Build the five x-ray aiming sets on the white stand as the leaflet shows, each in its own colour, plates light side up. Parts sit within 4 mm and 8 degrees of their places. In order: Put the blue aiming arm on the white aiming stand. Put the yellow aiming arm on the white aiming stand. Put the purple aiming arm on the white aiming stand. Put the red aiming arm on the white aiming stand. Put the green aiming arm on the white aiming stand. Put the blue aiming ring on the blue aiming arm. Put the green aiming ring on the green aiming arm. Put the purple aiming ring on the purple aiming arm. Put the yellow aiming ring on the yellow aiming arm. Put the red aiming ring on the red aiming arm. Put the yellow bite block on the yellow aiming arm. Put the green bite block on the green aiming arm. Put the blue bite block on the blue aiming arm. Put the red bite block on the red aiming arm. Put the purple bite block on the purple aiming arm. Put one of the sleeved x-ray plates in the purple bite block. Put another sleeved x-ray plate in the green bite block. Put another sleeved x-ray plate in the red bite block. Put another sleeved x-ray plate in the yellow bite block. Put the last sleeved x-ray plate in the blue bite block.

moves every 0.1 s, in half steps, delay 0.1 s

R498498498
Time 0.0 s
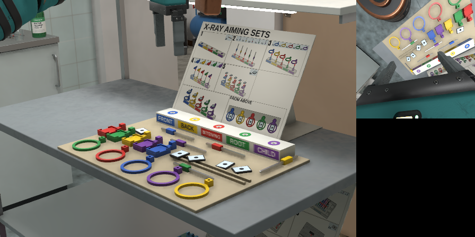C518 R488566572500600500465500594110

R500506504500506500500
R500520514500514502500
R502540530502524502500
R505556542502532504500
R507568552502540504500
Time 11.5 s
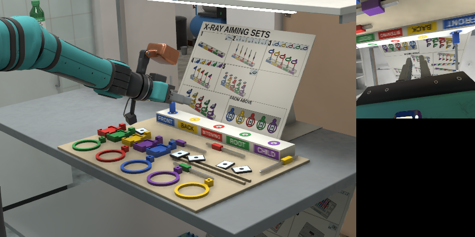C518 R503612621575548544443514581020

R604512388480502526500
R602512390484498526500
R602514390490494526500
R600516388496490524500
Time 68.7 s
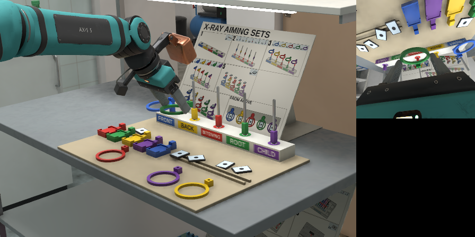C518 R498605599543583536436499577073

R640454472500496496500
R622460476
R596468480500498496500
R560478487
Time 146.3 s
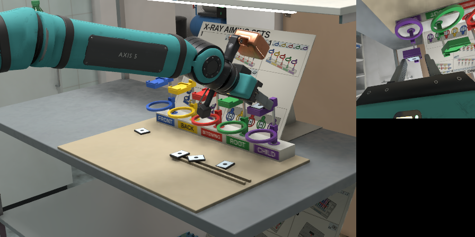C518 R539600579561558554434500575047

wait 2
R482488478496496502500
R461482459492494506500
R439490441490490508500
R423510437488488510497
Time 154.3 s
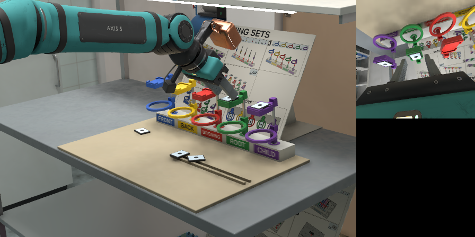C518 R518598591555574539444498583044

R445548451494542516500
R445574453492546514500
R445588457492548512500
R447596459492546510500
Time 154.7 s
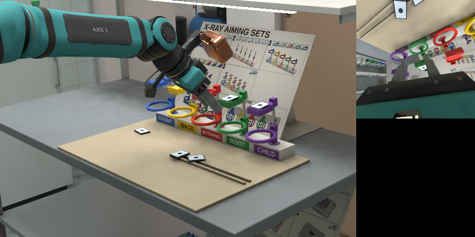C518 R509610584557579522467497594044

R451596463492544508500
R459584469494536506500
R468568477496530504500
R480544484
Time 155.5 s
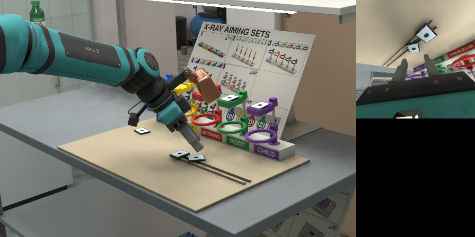C518 R502625579557582506489500599044

hold
R498498498
R498500498
R498514498
R498528498
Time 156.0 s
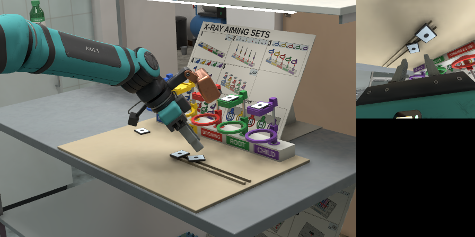C518 R502626579557582506489500599044

R500538498
R500536498
R500526498
hold
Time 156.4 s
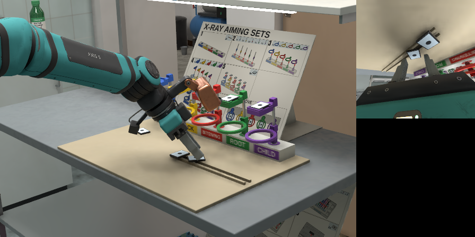C518 R502632579557582506489500599044

hold
R498498498500500500478
hold
hold
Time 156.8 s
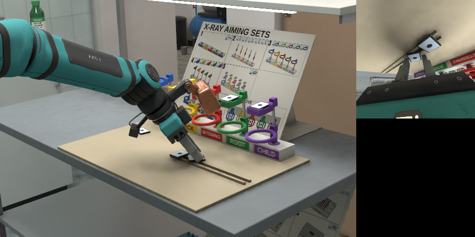C518 R502632579557582506489500599030

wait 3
R498484498
R498468500500498500500
R496440510500492498500
R492418520500482498500
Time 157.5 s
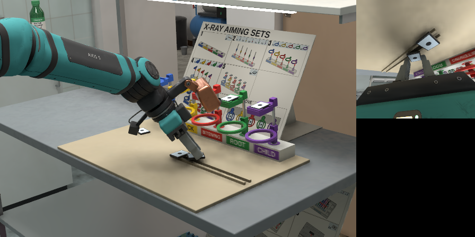C518 R502627580557582507487500599030

R489398536498472496500
R487386546498464496500
R489384558496458496500
R493386568496456496500
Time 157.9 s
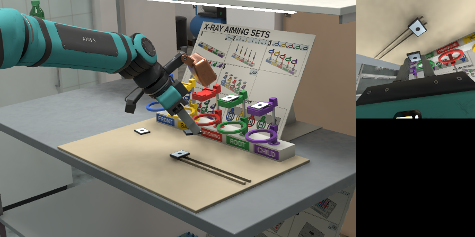C518 R500612586556581515471502596030

R501400580496454496500
R511416590496454496500
R526444596496456496500
R536468597496460496500
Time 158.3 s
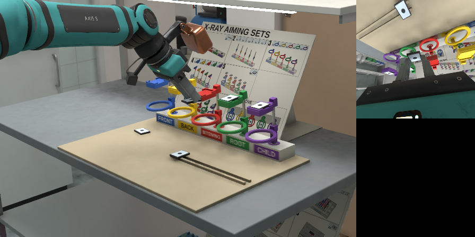C518 R503598602552581527446507584030

R539490589496468496500
R535504573498474496500
R525506548
R512504524500492498500
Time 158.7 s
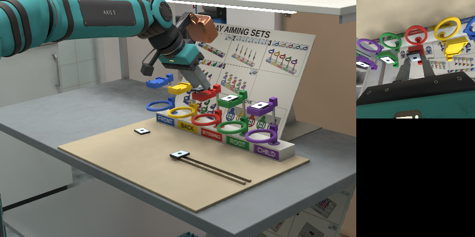C518 R508598613549581532436509576030

hold
hold
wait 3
R500500496500498502500
hold
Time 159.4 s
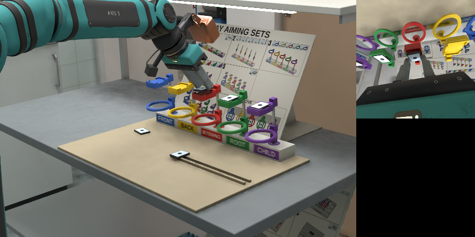C518 R508598614549581533435509575030

R500502498
R500500504
R498500508502500500500
R498500506508500500500
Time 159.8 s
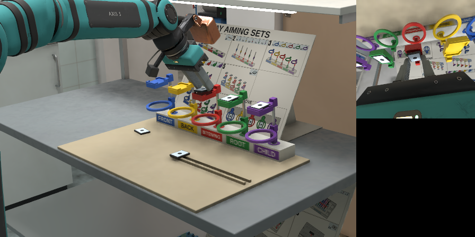C518 R509599614548581533434509575030

R498504502514500500500
R500504494518500502500
R500506490518500502500
R500502490514500502500
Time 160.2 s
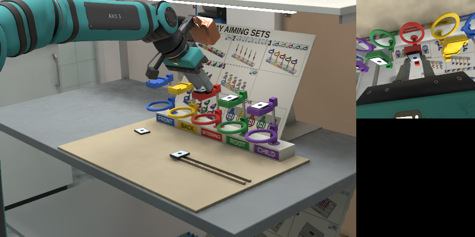C518 R509600615548578539434502575030

R500500492508500500500
hold
hold
hold
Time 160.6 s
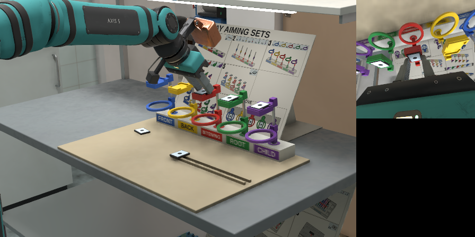C518 R509600614548577542434500575030

R498498498500500500517
hold
hold
hold
hold
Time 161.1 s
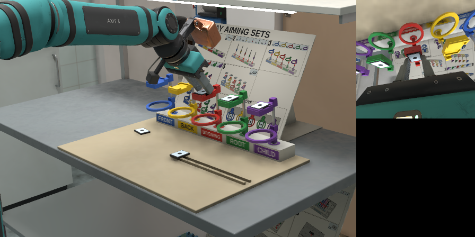C518 R509601614548577542434500575030

hold
hold
hold
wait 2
R480482482
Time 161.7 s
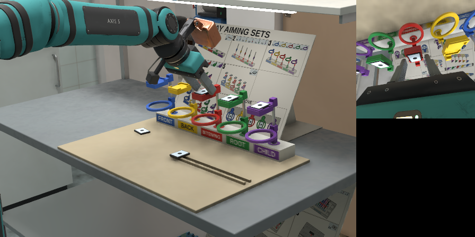C518 R509601614548577542434500575047

R461472467500498502500
R439482443500498504500
R431506427498498504497
R437552417496500506500
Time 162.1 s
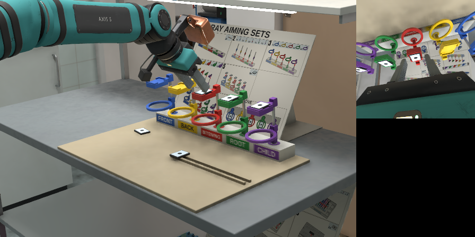C518 R501599608547578542434499575045

R447584413494500506497
R459610415494500506500
R467618419494502506500
R477606432494502504500
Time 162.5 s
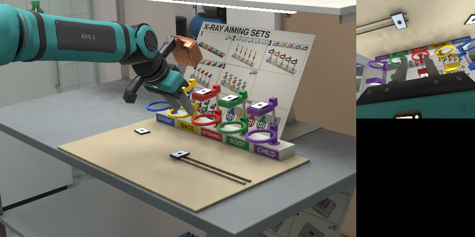C518 R494614595544580540434499575042

R485584446494502504500
R491552466
R494526482
hold
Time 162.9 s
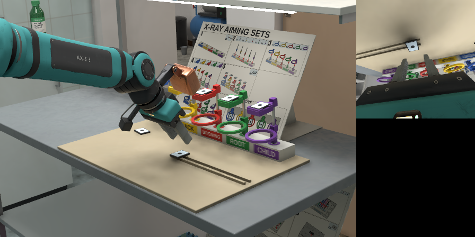C518 R492625588543582538434500575042

hold
hold
hold
R500514498
R500528498
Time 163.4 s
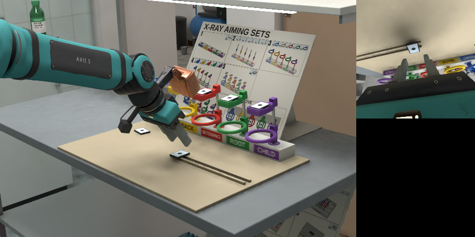C518 R492626588543582538434500575042

R500540498
R498536500
R498526498
hold
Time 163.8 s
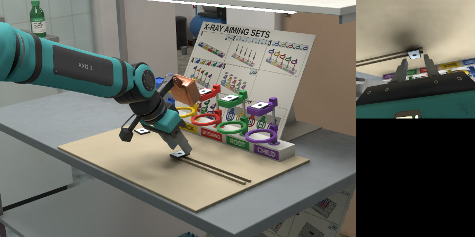C518 R492631588543582537434500575042

hold
R498498498500500500479
hold
hold
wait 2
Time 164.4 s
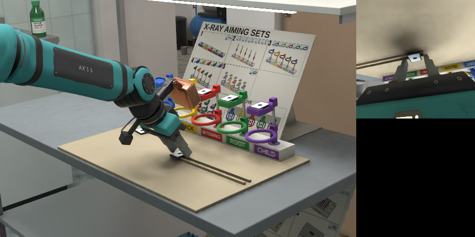C518 R492632588543582537434500576036

hold
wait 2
R500484500
R500468502
R500442516502500500500
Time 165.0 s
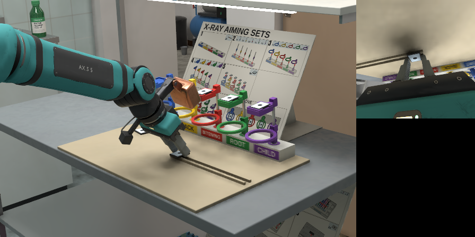C518 R492630588543582537434500575030

R499420534504500500500
R499402556506500500500
R499390572508500500500
R499386588510500500500
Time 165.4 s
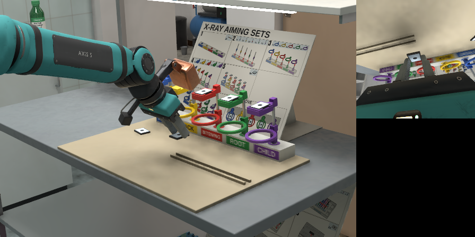C518 R492615597543581540435498576030

R498388598510500500500
R498400606508500502500
R498416612508500504500
R498442612
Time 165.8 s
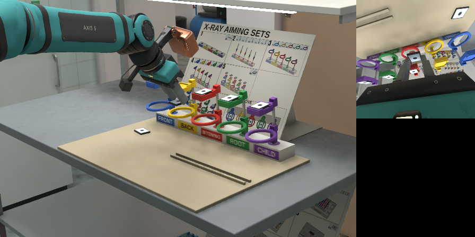C518 R492600614542580543435494576030

R498466610504498506500
R500488600
R503500582502498506500
R503504554
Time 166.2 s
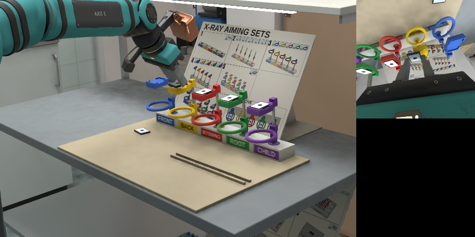C518 R493598628540580544434492575030

hold
hold
hold
hold
hold
